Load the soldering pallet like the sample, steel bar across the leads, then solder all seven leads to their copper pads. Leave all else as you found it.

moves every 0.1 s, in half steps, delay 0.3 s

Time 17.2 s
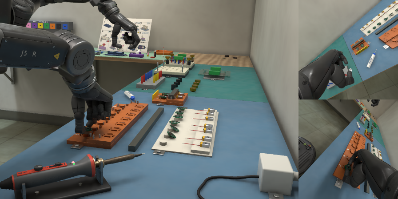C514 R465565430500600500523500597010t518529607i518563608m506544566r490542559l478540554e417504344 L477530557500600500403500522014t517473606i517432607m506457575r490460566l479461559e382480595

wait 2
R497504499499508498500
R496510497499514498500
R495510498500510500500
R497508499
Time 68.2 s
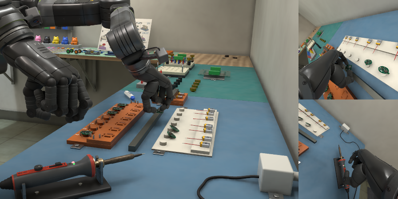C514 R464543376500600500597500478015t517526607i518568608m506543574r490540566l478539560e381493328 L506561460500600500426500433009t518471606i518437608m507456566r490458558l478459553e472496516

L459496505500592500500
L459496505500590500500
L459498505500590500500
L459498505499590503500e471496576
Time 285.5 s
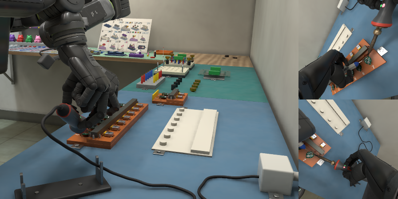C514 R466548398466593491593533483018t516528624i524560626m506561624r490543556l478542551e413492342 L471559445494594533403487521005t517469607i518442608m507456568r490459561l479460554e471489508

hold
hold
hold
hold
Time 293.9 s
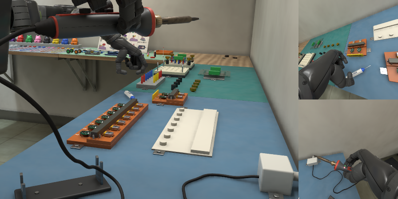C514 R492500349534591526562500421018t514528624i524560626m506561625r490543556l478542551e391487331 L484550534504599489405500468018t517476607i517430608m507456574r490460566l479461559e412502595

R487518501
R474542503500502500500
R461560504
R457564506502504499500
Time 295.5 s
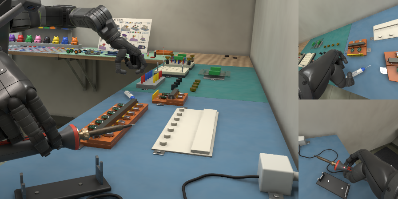C514 R465544357538590521550500413018t514528624i524560626m506561625r490543556l478542551e368501326 L484550534504599489405500468018t517476607i517430608m507456574r490460566l479461559e412502595

R510522526
R503506510
hold
hold
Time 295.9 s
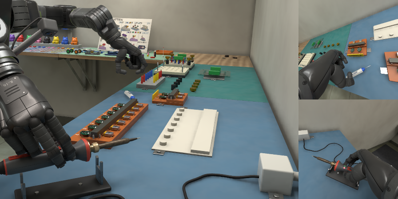C514 R467553369538590520547500412018t514527624i525559626m506561625r490543556l478542551e380504327 L484550534504599489405500468018t517476607i517430608m507456574r490460566l479461559e412502596

hold
R502504499500504500500
R504512500498506501500
R504518500498506501500
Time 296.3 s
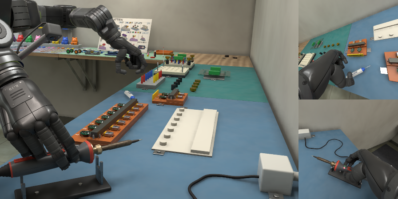C514 R468554370538590520547500412018t514527624i525559626m506561625r490543556l478542551e382504327 L484550534504599489405500468018t517476607i517430608m507456574r490460566l479461559e412502595

R502520499
R500520500
R498516501
Rt502526491i497490496m500489494
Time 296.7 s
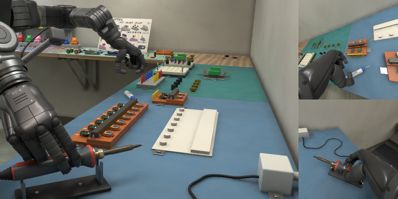C514 R469556370538591519544500410018t514527624i525559626m506561625r490543556l478542551e384505328 L484550534504599489405500468018t517476607i517430608m507456574r490460566l479461559e411502596

R497502499
hold
hold
hold
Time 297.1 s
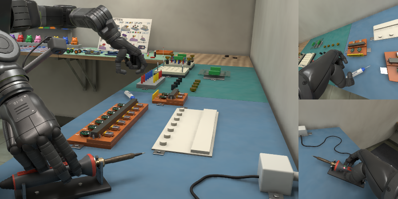C514 R469560370538591518544500410018t514527624i525559626m506561625r490543556l478542551e385506328 L484550534504599489405500468018t517476607i517430608m507456574r490460566l479461559e411502596

R500498500t501513497i499494499m499494498
Rt500499500i500499500m500499500
Ri500501500m500501500
Rt500499500i500502500m500502500
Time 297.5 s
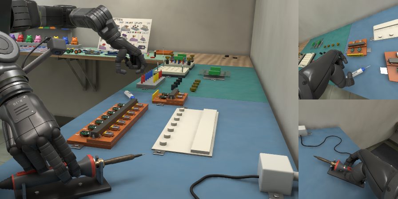C514 R469560370538591518544500410018t514527624i524560626m507561625r490543556l478542551e385507328 L484550534504599489405500468018t517476607i517430608m507456574r490460566l479461559e411502596

Rt500499500i500503500m500503500
Rt500498500i500503500m500503500
Rt500493499i500510499m500508500r500498503l500499501
Rt501490499i500514499m500512500r500497504l501497503
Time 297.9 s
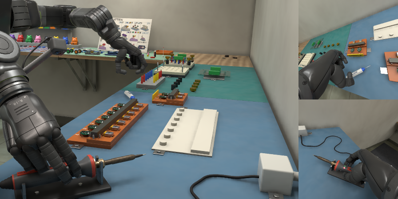C514 R469560370538591518544500410023t514525625i524562626m506563625r490543556l478542551e385507328 L484550534504599489405500468018t517476607i517430608m507456574r490460566l479461559e411502596

Rt501493500r500497504l501498505
Rt501498500m500506500r500499505l500499503
Ri500501500r500500504l500500502
Rt500501500r500501503l500500502
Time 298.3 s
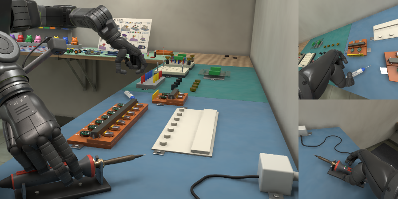C514 R469560370538591518544500410042t515517624i524574625m506573625r490541559l479540553e385507328 L484550534504599489405500468018t517476607i517430608m507456574r490460566l479461559e411502596

R496494497r500500502
R491484496r500500502l500500502
R485466494l500500502
R479450491
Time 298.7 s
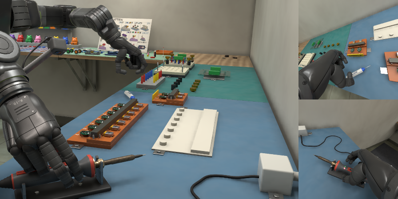C514 R469560370538591518544500410046t515516624i524577625m506577625r490540564l479539557e385507328 L484550534504599489405500468018t517476607i517430608m507456574r490460566l479461559e412502596

R481438490e474474494
R487430493e482472496
R496424497e496474500
R500424500e500478500
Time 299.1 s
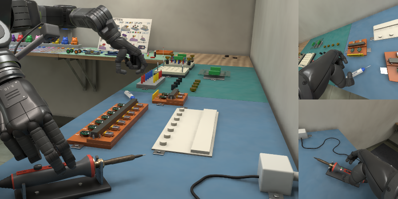C514 R466553369538591518544500410045t515516624i524577625m506577625r490540566l478539559e381505327 L484550534504599489405500468018t517476607i517430608m507456574r490460566l479461559e412502595

R500442500e499482498
R500470500
hold
hold
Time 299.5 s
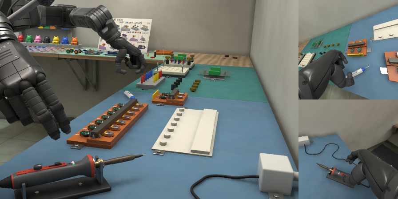C514 R465538368538591518544500410045t515516624i524577625m506577625r490540566l478539559e379499327 L484550534504599489405500468018t517476607i517430608m507456574r490460566l479461559e411501596

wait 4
R499500498
hold
hold
hold
L497498479503524501500
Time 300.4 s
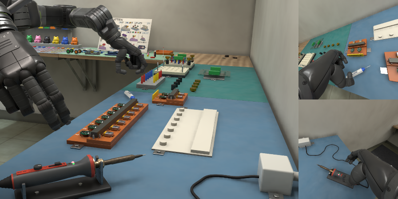C514 R465536368538591518544500410045t515516624i524577625m506577625r490540566l478539559e379498327 L484550534504599489405500468018t517476607i517430608m507456574r490460566l479461559e411502596

L494498457505550502500
L494500439505570502500
L493502435507576501500
L491506431508582498500
L490508430507582496500
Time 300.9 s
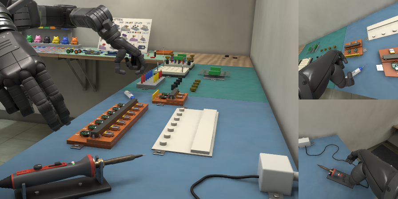C514 R465536368538591518544500410045t515516624i524577625m506577625r490540566l478539559e379498327 L484550530502600490401500484018t517476607i517430608m507456574r490460566l479461559e412501595

L490510430507582496500
L490512430506584494500e548486483
L490514432506582494500e552484478
L489514435505582493500e554486474
